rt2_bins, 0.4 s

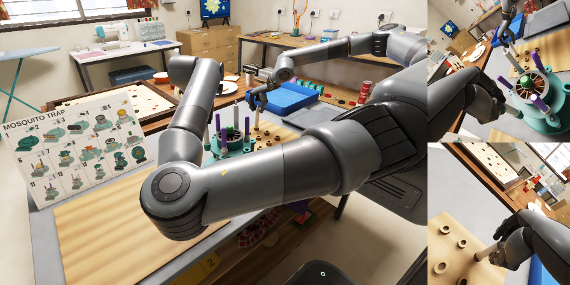R 658 -163 121, 0 0 -100, 99 16 0, 25, tips 17 25 123, 25 66 125, 6 66 125, -13 40 67. L 541 203 237, 0 0 -100, -63 78 0, 5, tips 15 -36 122, 24 -53 124, 6 -63 125, -13 -53 121. Base. Camera -22 574 598, 68 -48 -55, -60 -80 -4

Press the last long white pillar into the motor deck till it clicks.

0 128 128 125 128 128 128 221 128 132 128 128 123 128 128 123 128 128 128 128 128 128 128 128 128 128 255 128 128 128 128 128 128 128 128 128 128 128 128 128 128 128
